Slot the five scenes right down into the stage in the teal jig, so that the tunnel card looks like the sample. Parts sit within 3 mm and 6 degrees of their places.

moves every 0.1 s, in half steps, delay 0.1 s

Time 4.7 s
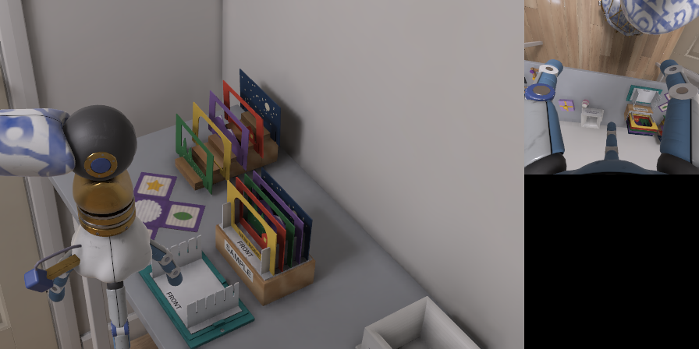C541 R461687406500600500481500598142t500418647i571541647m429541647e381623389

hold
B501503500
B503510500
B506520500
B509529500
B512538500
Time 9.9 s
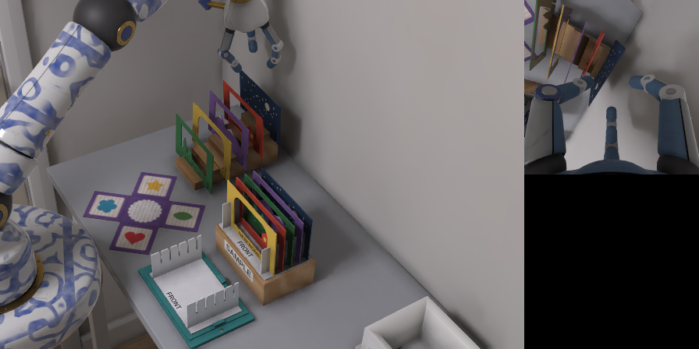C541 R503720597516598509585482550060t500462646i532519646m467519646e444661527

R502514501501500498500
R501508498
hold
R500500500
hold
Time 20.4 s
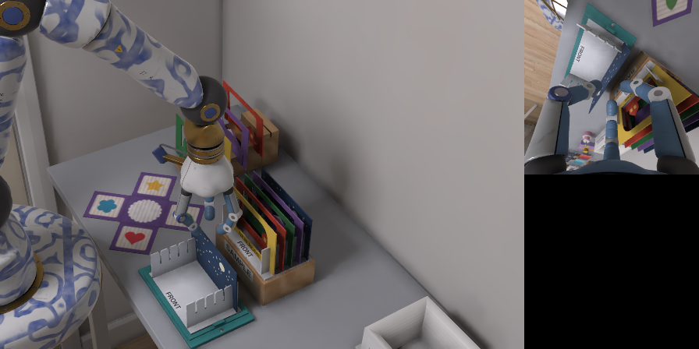C541 R485739501503600498585499552033t500475646i521512646m479512646e422627481

R508436582502502501500
R509456601m499500500
R508472605503502499500
R507484611
R507492611503500499500
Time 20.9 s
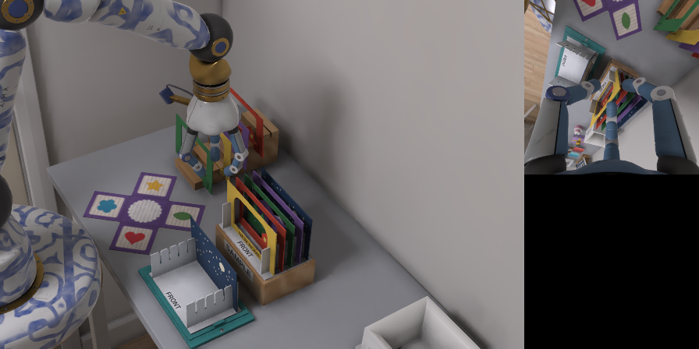C541 R486725524503600499586498551037t500473646i523513646m477513647e421627485

R509496612503500499500
R509496612504502497500
R508494614
R507494611
R507496611504500497500
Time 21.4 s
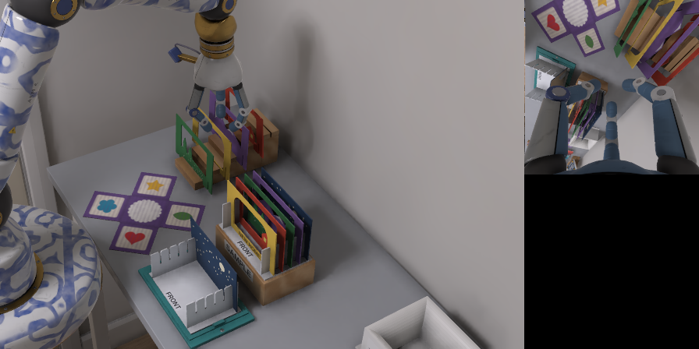C541 R488724554503600500587497550037t500473646i523513646m477513647e430634498

R507498611
R508502610504500497500
R508512602
R506526581
R504538559
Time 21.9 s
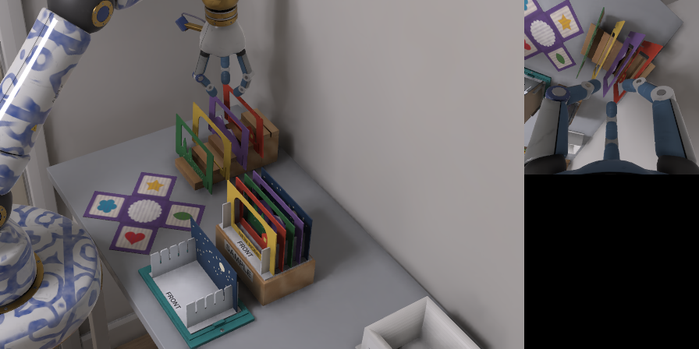C541 R489725581504600501587496549037t500473646i523513646m477513647e438646515

R503540531
R501532510
R500518500
hold
hold
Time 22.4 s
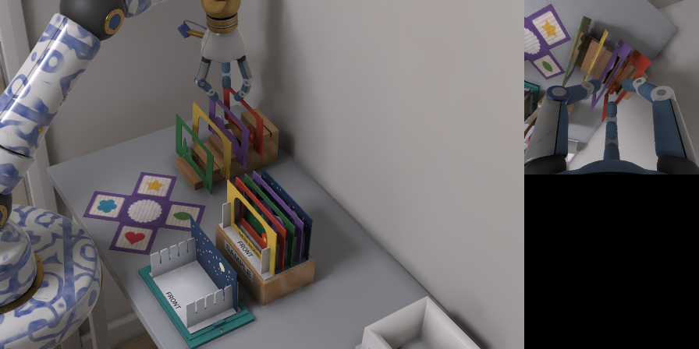C541 R489733587504600502587495549037t500473646i523513646m477513647e440653521

hold
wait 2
R501518498t500504500i496498500m504498500
R501536498502500501500
R501540498t500504500m504498500
R501532498t500504500i496498500m504497500
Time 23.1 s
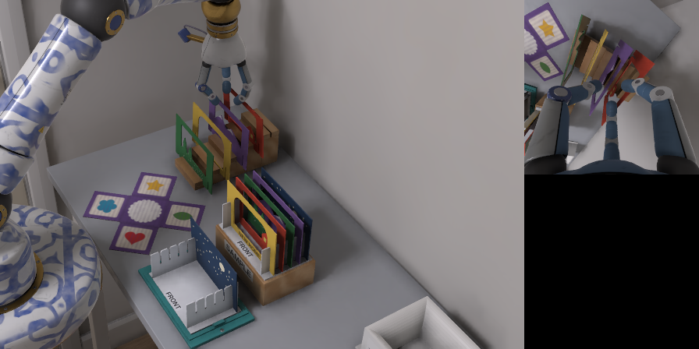C541 R489736587504600502587495549032t500476646i521512646m479512647e441654521

R501524498501498498500t500504500i496498500m504497500
R500516500t500504500i496498500m504497500
R500506500500500500500t500504500i496498500m505498500
R500502500t500504500i496498500m505498500
Rt500504500i496498500m505498500
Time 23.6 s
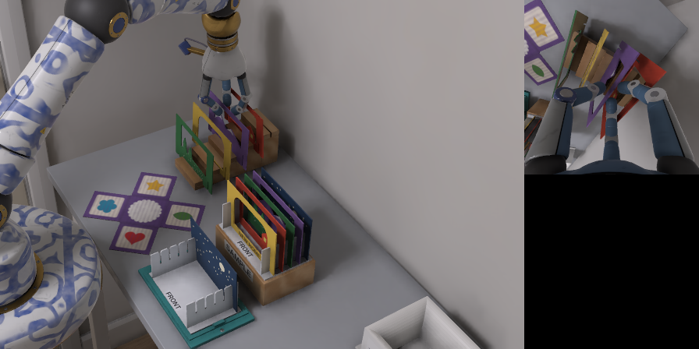C541 R490742587504600503587495550020t500482646i516509646m485509647e442655522

Rt500504500i496497500m505497500
Rt500504500i496497500m505497500
Rt500504500i496497500m505497500
Rt500504500i495498500m505497500
Rt500504500i495498500m505497500
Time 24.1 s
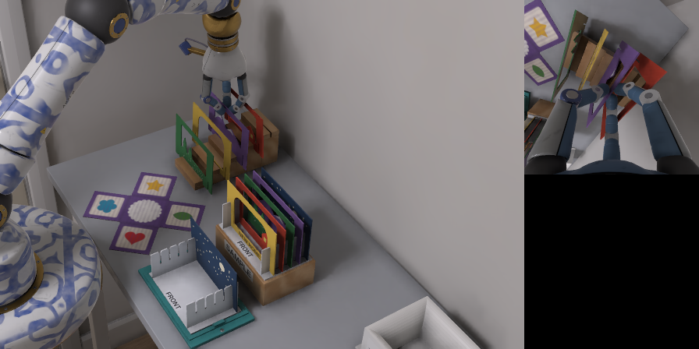C541 R490742587504600503587495550007t500488646i510506647m492505647e442655522

Rt500499500i495497500
Rt500501499i498498499m503498498
Rt500505497i493496495m508495494
Rt500511495i489494492m513492491
Rt500512494i486492490m515491489
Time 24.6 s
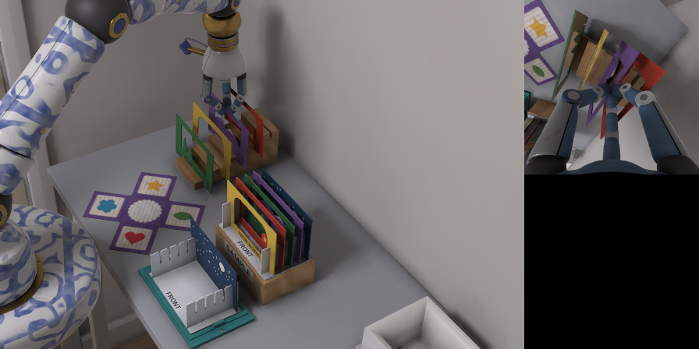C541 R490742587504600503587495550002t500488647i507504647m494504647e442655522

Rm514492490
hold
Ri487493492
R500496500
R500478500
R498456499
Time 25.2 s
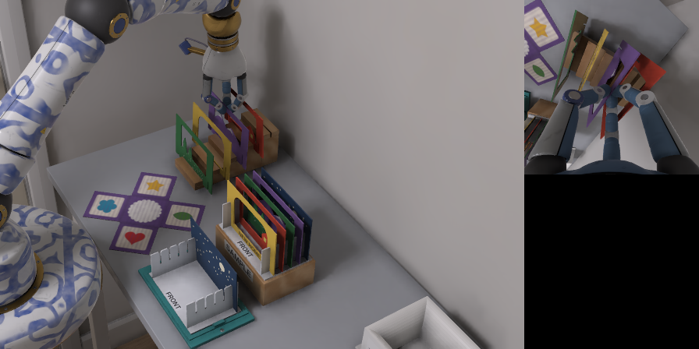C541 R490742587504600503587495550000t500490646i506504646m495503646e442655522

R498428495
R500410488
R497400476
R494404460
R494416440497500501500
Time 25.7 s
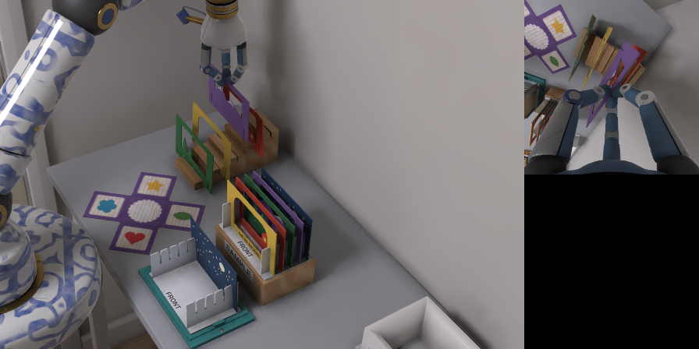C541 R489721584505600503587495550000t500490646i506504646m495503646e438649518

R493430421496500503500
R492452407
R489470396
R489486391496498503500
R488494389
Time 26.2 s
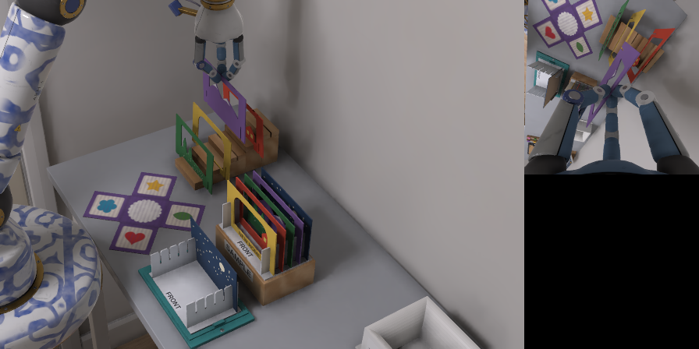C541 R487707561504600502586495550000t500490646i506504646m495503646e431636502

R490498390
R488498389498500504500
R487498390
R489500391496500503500
R489498391
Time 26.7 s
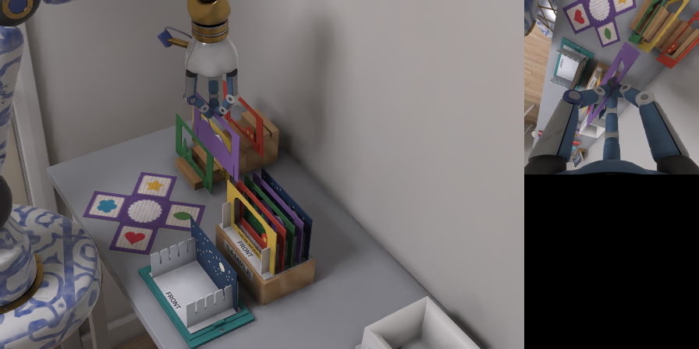C541 R485706532503600501586497551000t500490646i506504646m495503646e419627487

R488500393496500503500
R488510393
R488524397496498503500
R491546413
R492568432
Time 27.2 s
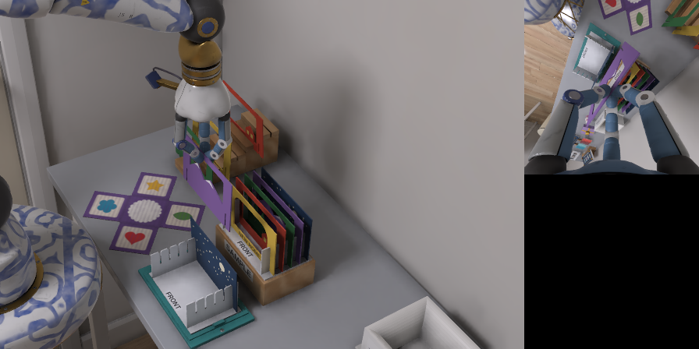C541 R482710505502600499585499552000t500490646i506504646m495503646e409624477

R495576456
R497572476
R499558490498500499500
R500544496
R498528499
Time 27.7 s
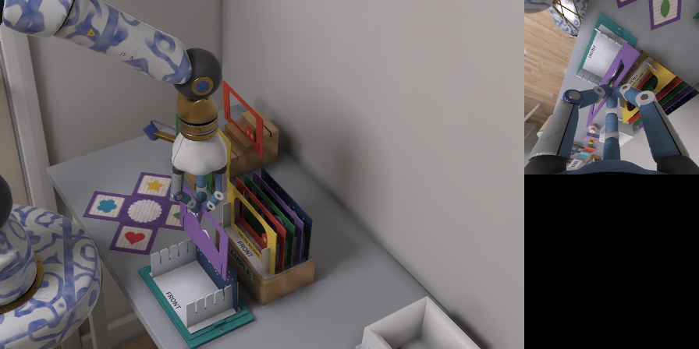C541 R481727496501600498585500552000t500490646i506504646m495503646e412624477

R500518500
R500510500
R500504500
R500502500
hold
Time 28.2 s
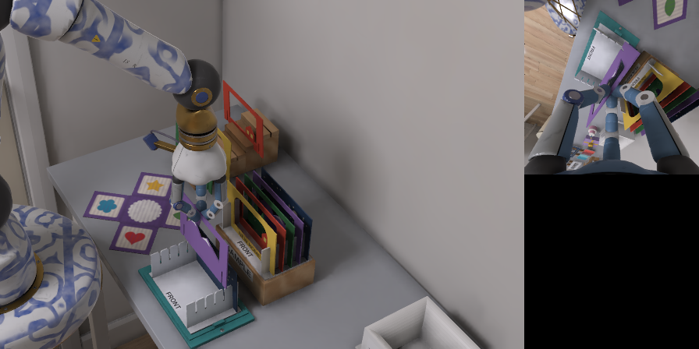C541 R481731496502600498585500552000t500490646i506504646m495503646e414625478

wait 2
R500502500502500496500
R498504499505500496500
R498506499505500496500
R498508499
R500514500
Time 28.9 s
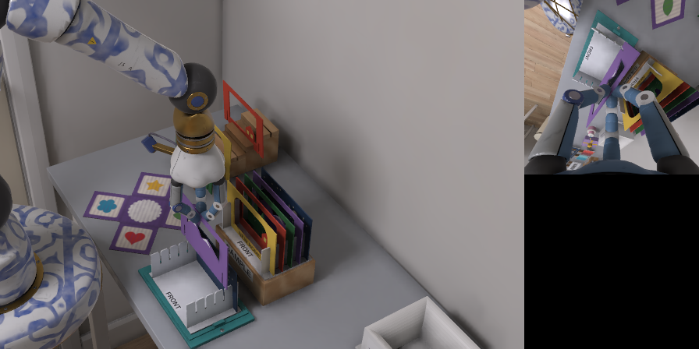C541 R481732496504600500585497552000t500490646i506504646m495503646e413625478

R500522500
R500528500
R500532500
R500534500
R500532500
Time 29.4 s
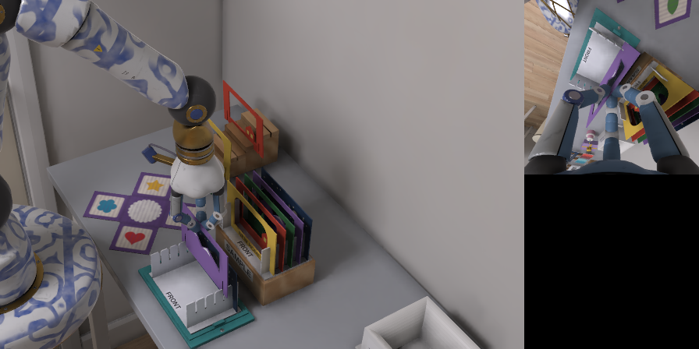C541 R481738496504600500585496552000t500490646i506504646m495503646e417626479

R498530499
R498528499
R498526499
R500520500
R500514500
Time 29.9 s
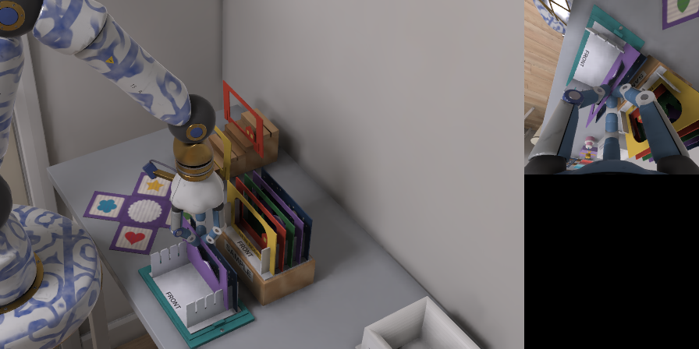C541 R481746496504600501585496552000t500490646i506504646m495503646e422627480

R500508500
R500504500
hold
hold
hold
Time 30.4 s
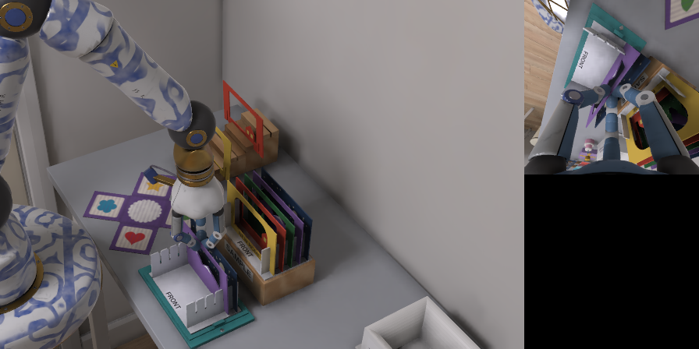C541 R481749497504600501585496552000t500490646i506504646m495503646e424628481

Rt500505498i493496496m507496496
Rt500501500i499500500m501500500
Rt500499500i501500500m499500500
Rt500498500i501501500m499501500
Rt500498499i502501499m498501499
Rt500497499i502501499m498501499
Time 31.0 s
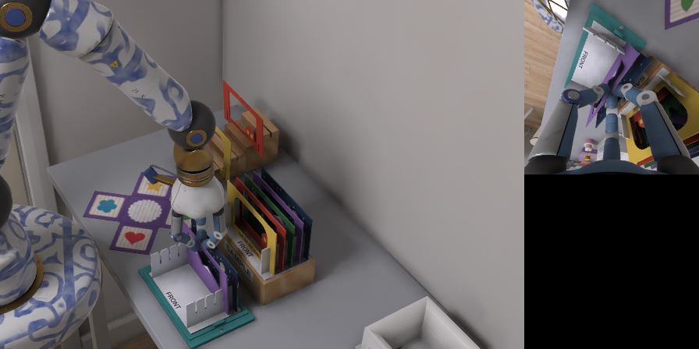C541 R481749497504600501585496552004t500488647i508505647m493505647e424628481

Ri503501500m498501500
Rt500499500i502501500m498501500
Rt500501500i502501500m498501500
Ri502501500m497501500
Rm497501500
hold
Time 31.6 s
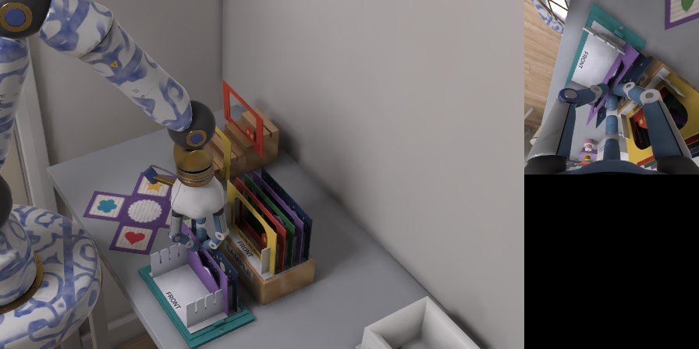C541 R481749496504600501585496552009t500487646i511506646m490506646e424628481

hold
R500478500t500494500i505503500m494503500
R499452502t500488501i510506500m489506500
R498426517t500488501i510506501
R497416535
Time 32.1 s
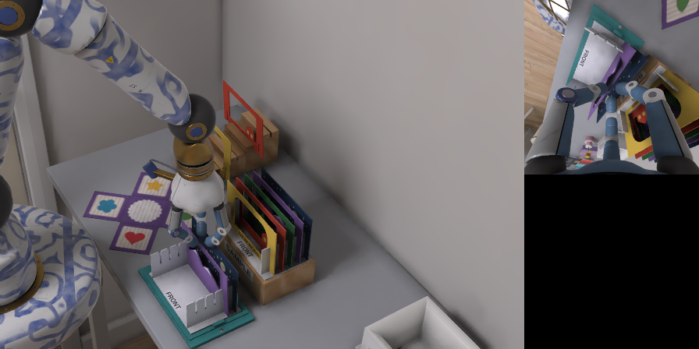C541 R481744497504600501585496552020t500482646i515509646m484509646e420626480

R495428563
R492450589502502501500i502501500
R493474608
R491494612
R490506613
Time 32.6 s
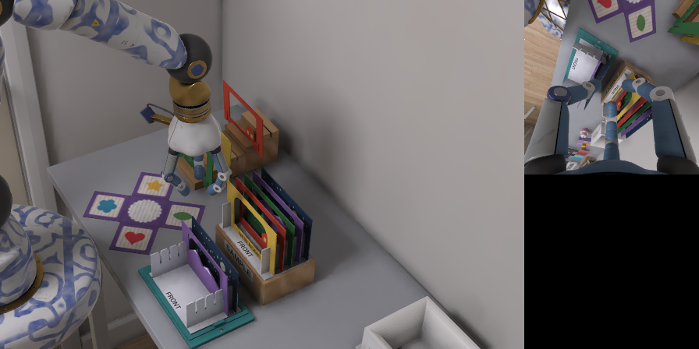C541 R479728515504600501586496551036t500474647i523513647m478513646e414625481

R490510613503500499500
R491512612
R489514611503502499500
R490514613
R489514611
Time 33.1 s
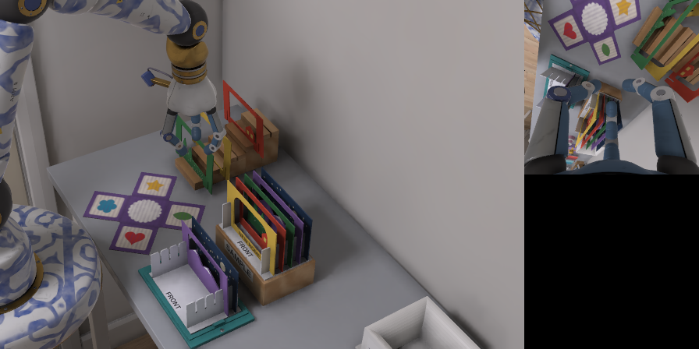C541 R476731544504600501586496550036t500474647i523513647m478513646e423629492

R490514609
R491518604503500499500
R492522589
R493524571e509530550
R497526544
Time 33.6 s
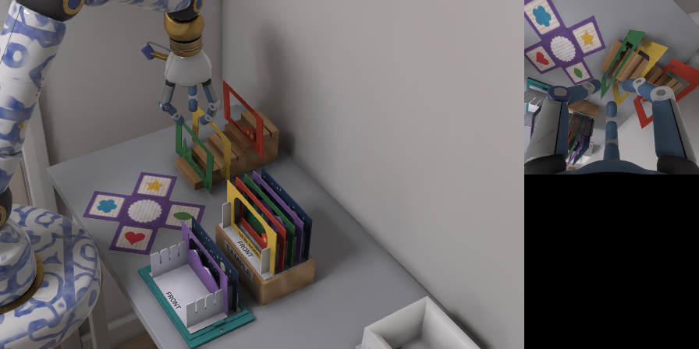C541 R473735571504600502587496550036t500474647i523513647m478513646e430638508

R498526520
R500518504
R500506500501500498500
hold
hold
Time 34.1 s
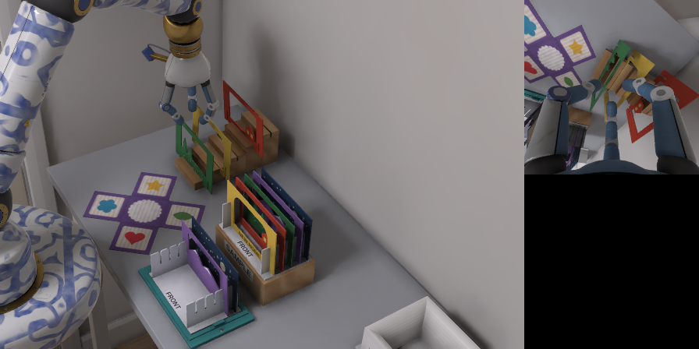C541 R472740578504600502587495550036t500474647i523513647m478513646e431642514

hold
hold
R501518498t500505500i496497500m504498500
R501536498502498501500
R501542498t500505500i496497500m504498500
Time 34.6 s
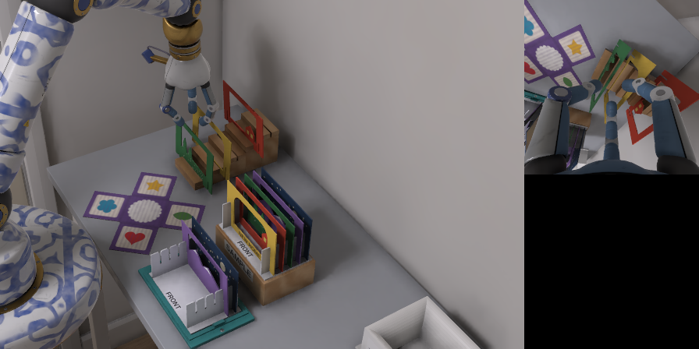C541 R472742577505600502587495550033t500476647i522512647m479512646e431642514

R499534497t500505500i495498500m504498500
R501524498t500505500i495498500m504498500
R500516500t500505500i495498500m504498500
R500510500t500505500i495497500m504497500
Rt500505500i495497500m504497500
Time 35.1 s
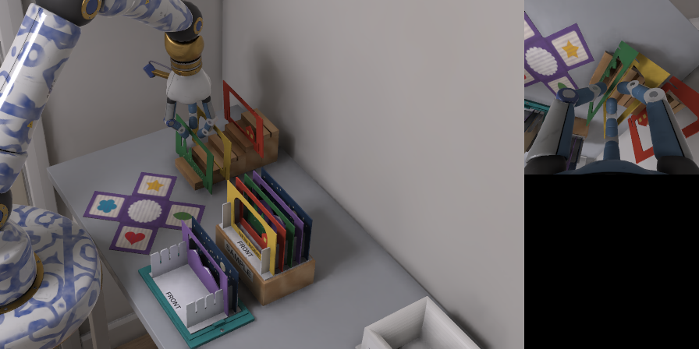C541 R472750577504600503586495550019t500484647i515509647m484509647e433644516

Rt500505500i495497500m504497500
Rt500505500i495497500m504498500
Rt500505500i495497500m504498500
Rt500505500i495497500m505498500
Rt500500499i494496499m505497500
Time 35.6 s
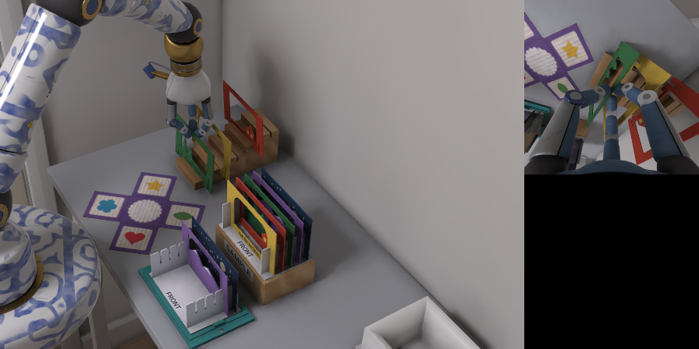C541 R472750577504600503586495550006t500490647i509506648m490506647e433644516

Rm505497500
Rt500502499i497497498m504497499
Rt500508497i493495495m506496496
Rt500513495i488493492m510494492
Rt500515493i485491489m513492490
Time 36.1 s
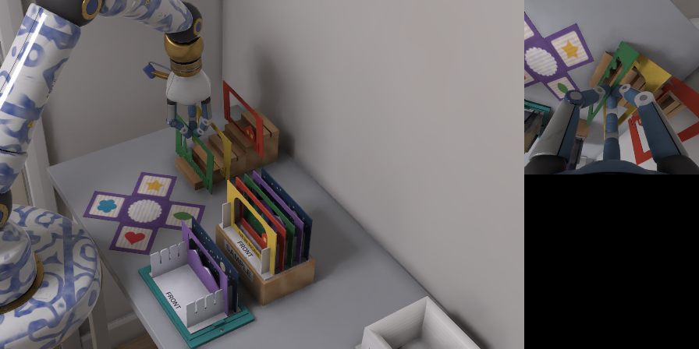C541 R472750577504600503586495550001t500490647i506504647m493505647e433644516

hold
Ri486490490
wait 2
R500478500
R500454500
R499426497
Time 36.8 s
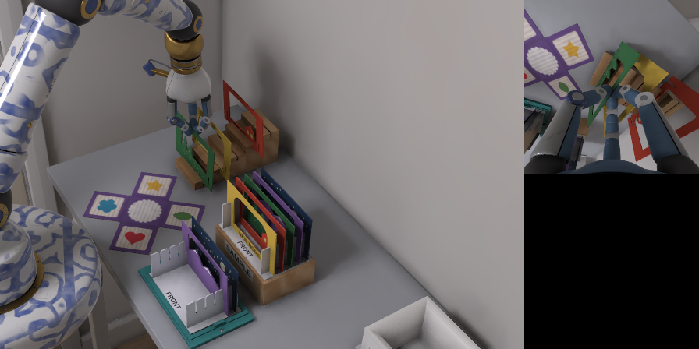C541 R472747577504600503586495550000t500492647i505505647m494505646e433644516

R501410494
R501398487
R500396479497500501500
R501402464
R505408450
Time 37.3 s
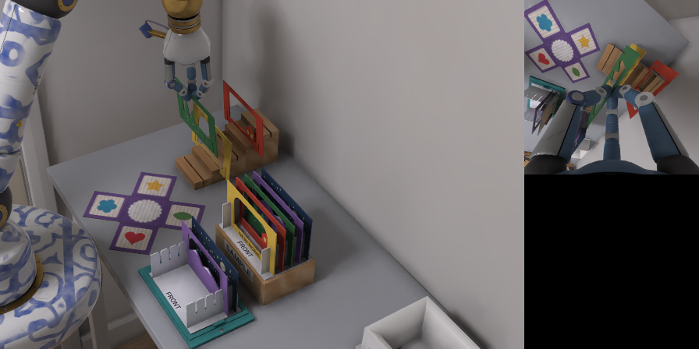C541 R472723574505600503586495551000t500492647i505505647m494505646e427637508

R504424431499500502500
R503442415
R506464403
R505480395497500501500
R504494393496500503500
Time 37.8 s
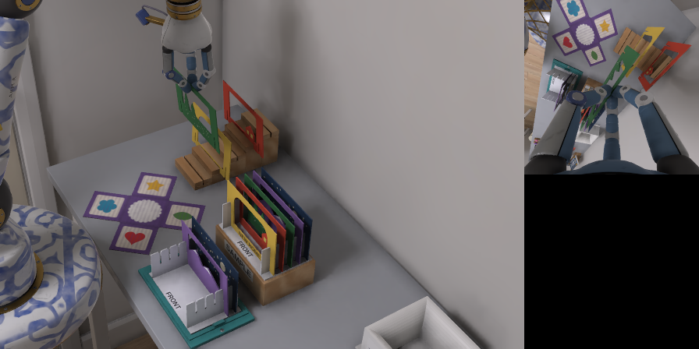C541 R474707553504600503586495551000t500492647i505505647m494505646e419628493

R505500391
R504502393
R502502392497498501500
R502502392
R504504393
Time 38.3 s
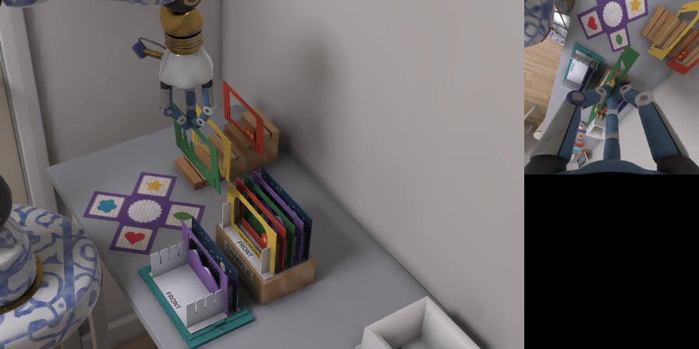C541 R475707525504600501585496552000t500492647i505505647m494505646e408624480

R504510393496500503500
R504520397
R504540409
R502560426
R501570453
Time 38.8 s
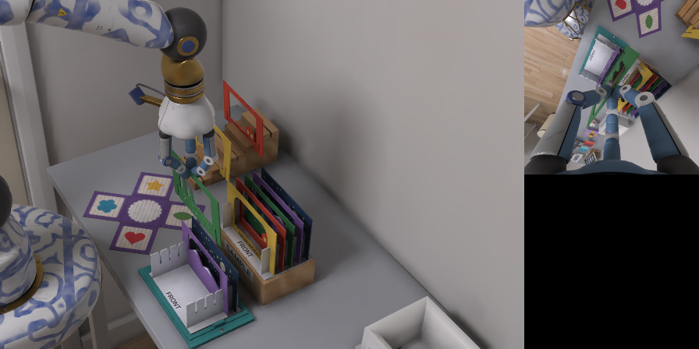C541 R477713499503600500585498552000t500492647i505505647m494505646e402623474

R501570478
R501558494
R498544499
R500528500
R500518500
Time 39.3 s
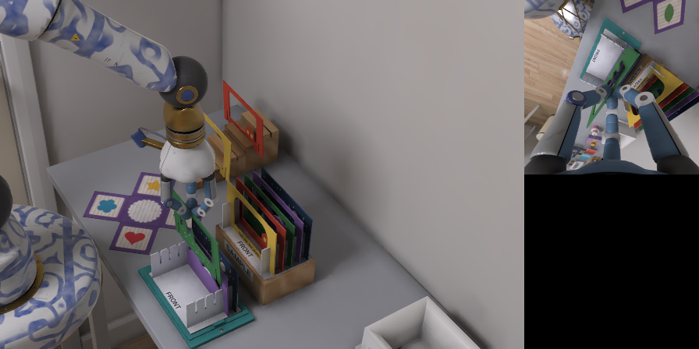C541 R477729494502600500585498552000t500492647i505505647m494505646e408624476

R500508500
R500504500
hold
hold
hold
R500502500500498504500
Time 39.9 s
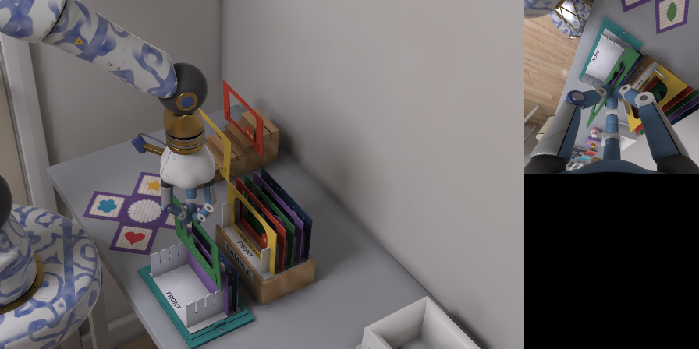C541 R477731494503600500585498552000t500492647i505505647m494505646e409624476

R500506500500498509500
R503508499
R501508498500500504500
R498514499
R500522500
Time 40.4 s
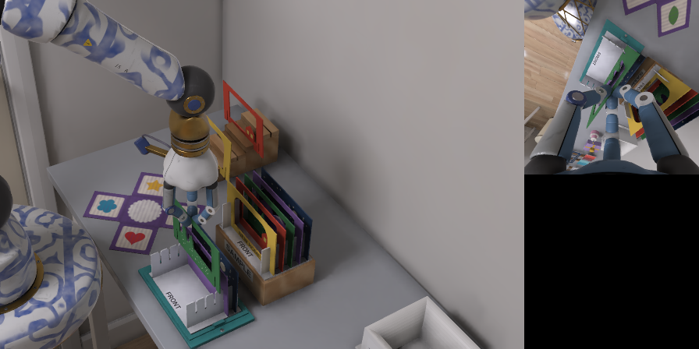C541 R477732494498600500585502553000t500492647i505505647m494505646e412625477

R500528500
R500532500
R498534499
R500534500
R500532500
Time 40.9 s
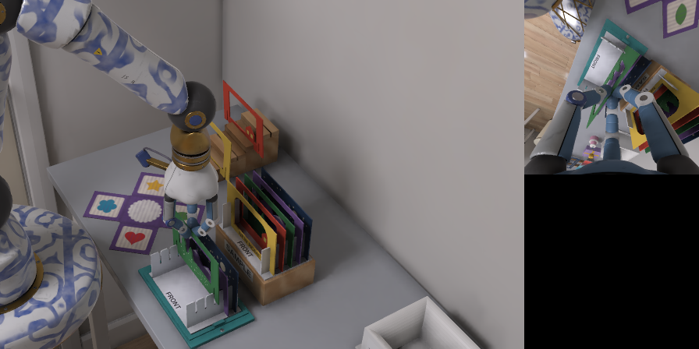C541 R477740494497600500585502553000t500492647i505505647m494505646e417626479

R500530500
R498524499
R498520499
R500514500
R500510500
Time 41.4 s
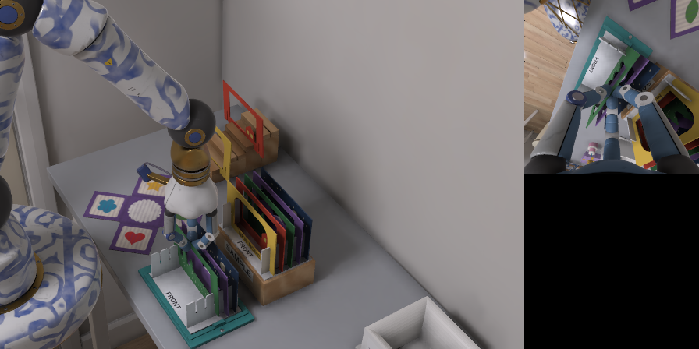C541 R477747494497600500585502553000t500492647i505505647m494505646e422627481

hold
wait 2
Rt500506497i493495496m507496496
Rt500501500i499500500m501500500
Rt500499500i501500500m499500500
Rt500498500i501500500m499500500
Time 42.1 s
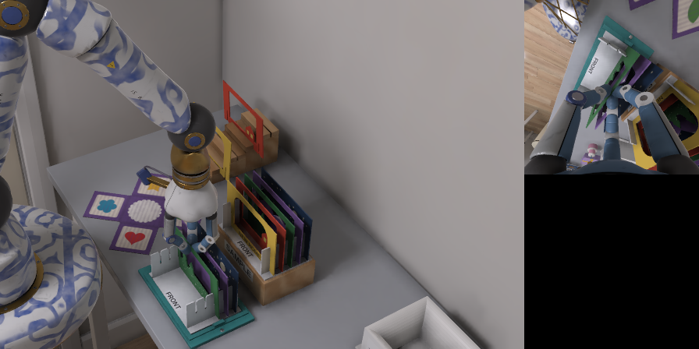C541 R477748494497600500585502553001t500491647i506505647m493506647e423627481

Rt500498499i502500499m498500499
Rt500498499i503501499m498501499
Rt500495499i507502499m496502499
Rt500496500i507502500m496501501
Rt500498500i504501500
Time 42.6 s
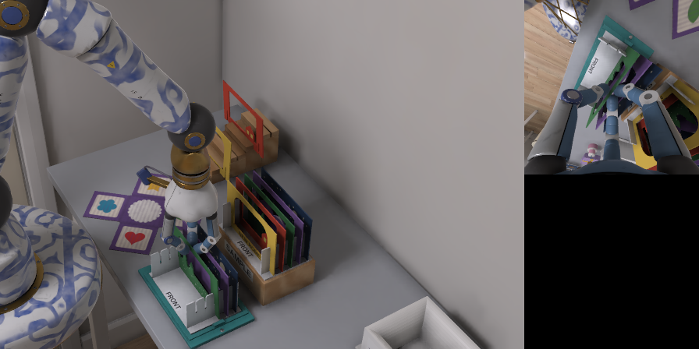C541 R477748494497600500585502553010t500487647i510507646m490507646e423628481

Rm498500501
Ri500499500
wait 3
R500480500t500495500i504502500m496503500
R501456503t500489500i509505500m491505500
R503434520t500489500i510506500m490506500
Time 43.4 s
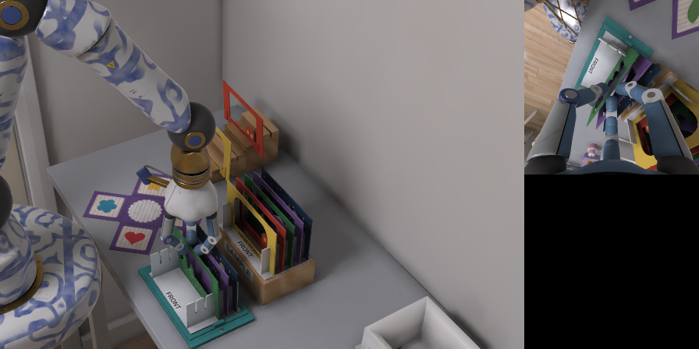C541 R477747494498600500585502553015t500485647i513507646m487508647e422627481

R509426542
R517434569501500498500
R521450587i501501500
R522466601501502498500
R523476604501502498500
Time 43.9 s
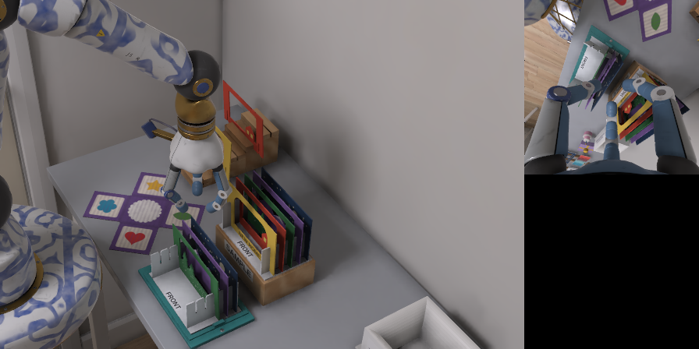C541 R480731507499600500585501553037t500474647i523513646m477513647e416626481

R522482606
R524484607502500496500
R525486605
R523486604502502496500
R525486605502502496500
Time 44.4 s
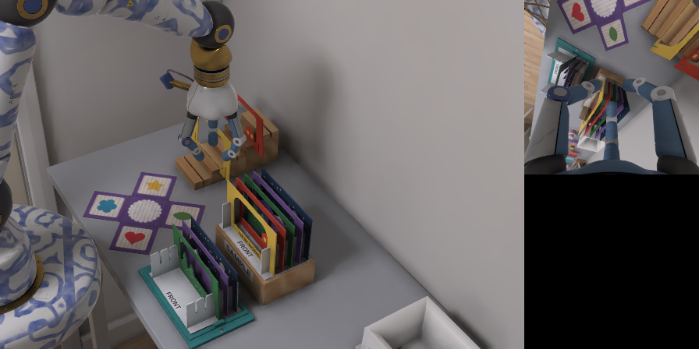C541 R485725535500600500585500552037t500474647i523513646m477513647e424630491

R524486607503500495500
R522486606
R522486606502500496500
R522486606502502496500
R522488606503500495500
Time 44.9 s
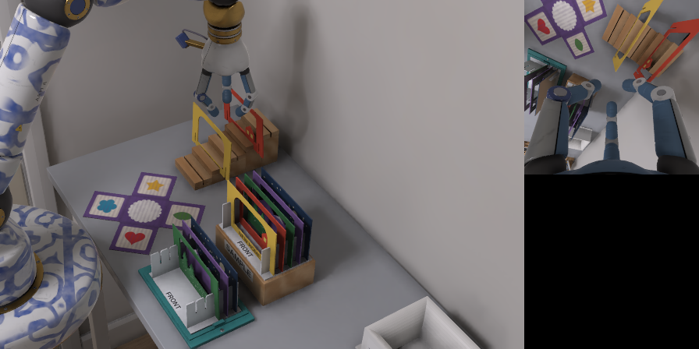C541 R491721563503600501586498551037t500474647i523513646m477513647e433639506

R523494604
R522504597
R517522578
R510534556
R507536529
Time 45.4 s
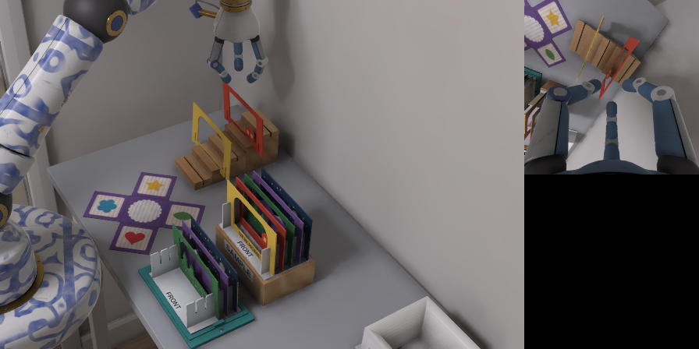C541 R496722588504600501586496551037t500474647i523513646m477513647e442656524

R503530511
R502518501
hold
hold
hold
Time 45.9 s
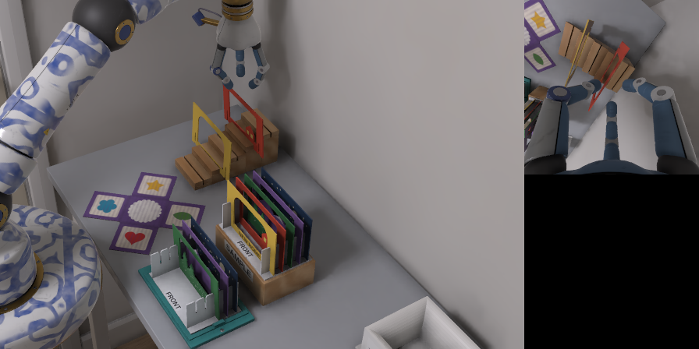C541 R496728592504600502586495550037t500474647i523513646m477513647e443661527

hold
R500518496501502498500t500503500i498499500m503498500
R499536493t500505500i496498500m505497500
R498540495t500505500
R499532497t500505500i496498500m505497500
R501524498t500505500i496498500m505497500
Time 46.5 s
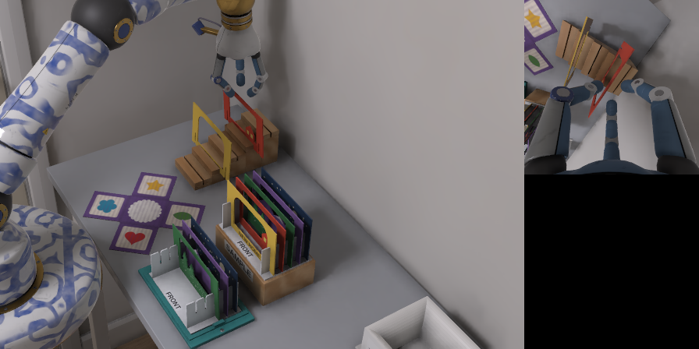C541 R496734591505600502587494550029t500478647i520512646m481511647e443660526

R501516498t500505500i496498500m505497500
R500508500t500505500i496497500m505497500
Rt500505500i496497500m505497500
Rt500505500i496497500m505497500
Rt500505500i496498500m505497500
